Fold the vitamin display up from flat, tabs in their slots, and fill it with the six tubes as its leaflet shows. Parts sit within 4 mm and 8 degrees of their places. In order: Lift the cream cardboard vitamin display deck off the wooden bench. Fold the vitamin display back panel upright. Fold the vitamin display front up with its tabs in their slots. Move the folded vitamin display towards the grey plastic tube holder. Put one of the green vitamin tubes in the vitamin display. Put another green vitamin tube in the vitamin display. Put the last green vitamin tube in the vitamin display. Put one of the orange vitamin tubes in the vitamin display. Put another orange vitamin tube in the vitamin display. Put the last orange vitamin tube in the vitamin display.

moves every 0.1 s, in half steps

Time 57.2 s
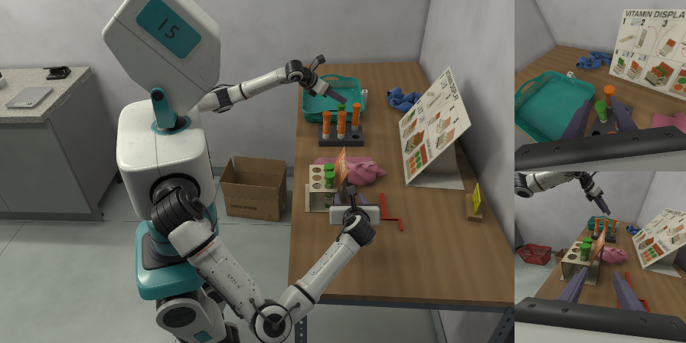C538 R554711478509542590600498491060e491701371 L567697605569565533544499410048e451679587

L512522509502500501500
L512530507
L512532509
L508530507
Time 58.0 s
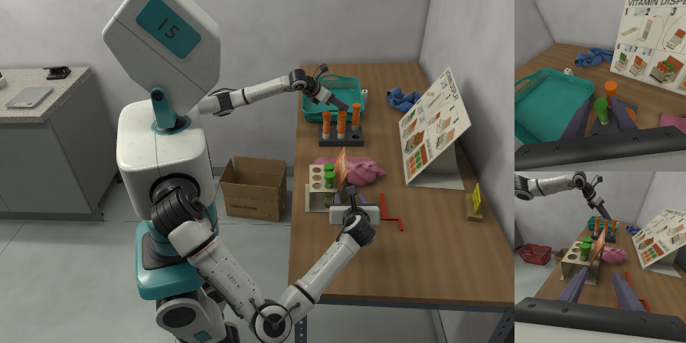C538 R554711478509542590600498491060e491701371 L571706607569564534544500410048e451682585

hold
L500500500500500500467
L502498501
L502480501
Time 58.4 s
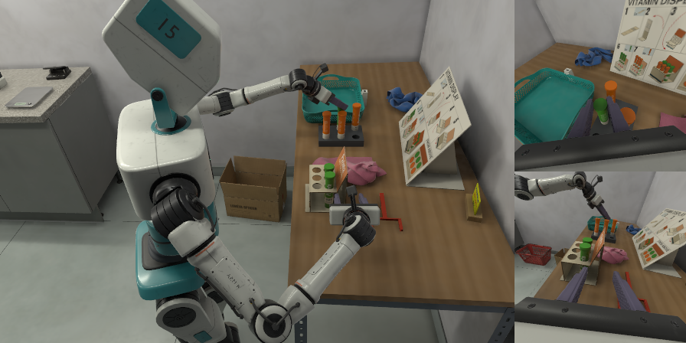C538 R554711478509542590600498491060e491701371 L571706607569564534544500410032e452682585

L501460498
L498438499
L496420499
L487402490499508497500
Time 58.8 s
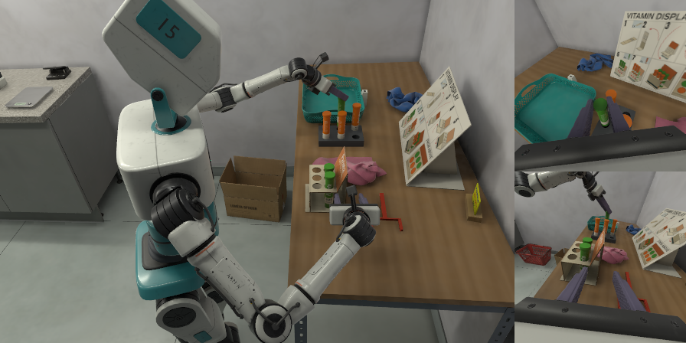C538 R554711478509542590600498491060e491701371 L570693607569564534544500410032e454677586

L472390478500516496500
L456392459500528494500
L448404436499540493500
L448432410497548492500
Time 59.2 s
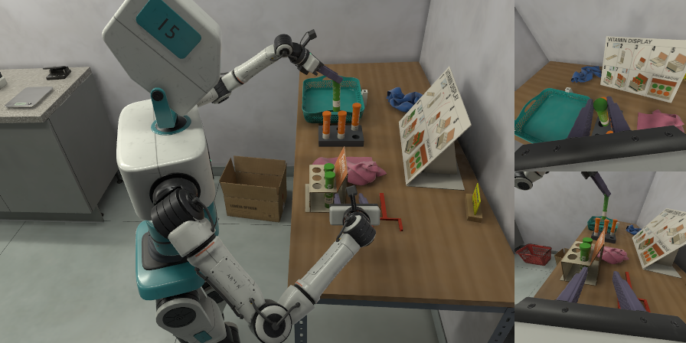C538 R554711478509542590600498491060e491701371 L563672600576561522529499404032e447670592

L455462387497554490500e455508516
L463494373499556491500e460522508
L469518369499556493500
L471530368497556492500
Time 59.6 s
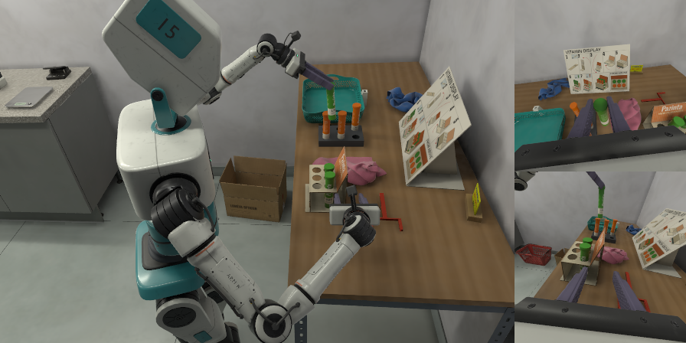C538 R554711478509542590600498491060e491701371 L552666571582556485484497401032e438673595

L472538366497558490500
L472542366499558491500
L472544366499556493500
L474542377498552495500
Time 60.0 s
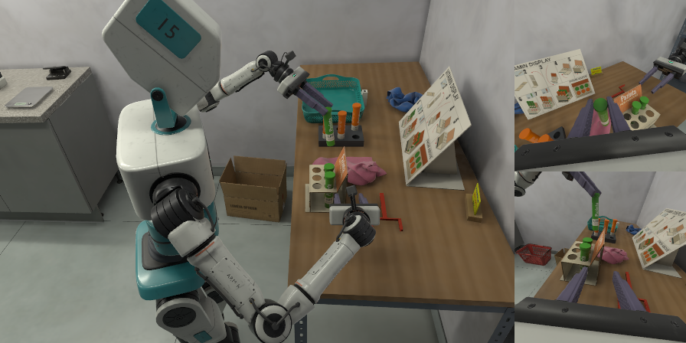C538 R554711478509542590600498491060e491701371 L547674546573551455448499414032e437681592

L475534395496544494500
L481526423498532495500
L488518450499522497500
L494508476500512500500
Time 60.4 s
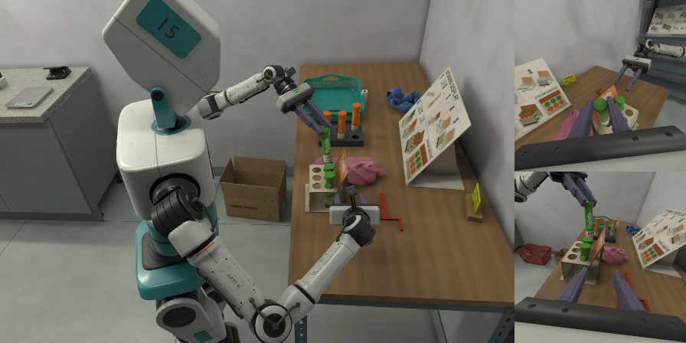C538 R554711478509542590600498491060e491701371 L541681524558547434424500435032e440687588

L499502493
hold
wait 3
L499500502
hold
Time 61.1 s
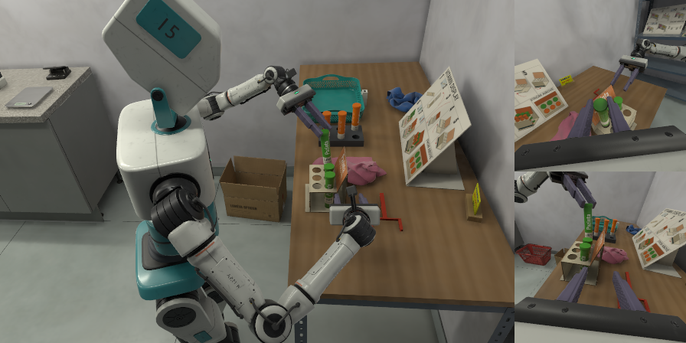C538 R554711478509542590600498491060e491701371 L541681523557548433423500436032e441687588

L499500502
hold
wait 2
L501506498
L500510496499500497500
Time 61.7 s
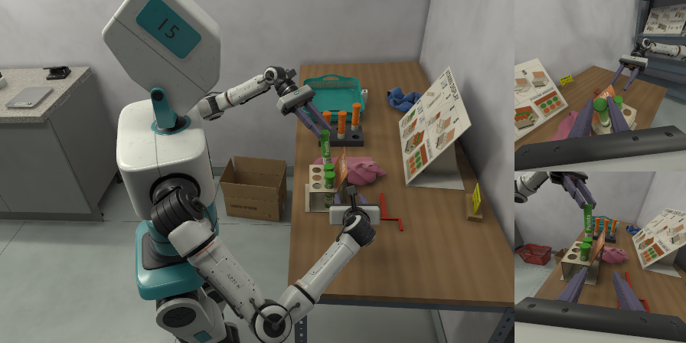C538 R554711478509542590600498491060e491701371 L541682524557548433423500436032e440687588

L496512499
L496510505
L499512504
L503514497502500501500
